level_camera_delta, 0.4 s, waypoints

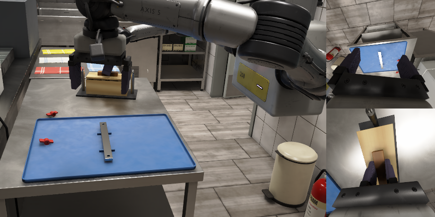R -228 453 1488, -33 94 0, 0 0 100, 23. L -118 236 681, -1 100 2, -100 -1 8, 94. Base. Camera 1415, 2 39 92, 100 -6 0

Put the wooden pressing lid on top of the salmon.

R500505500500500500513 L500500500 B500500500
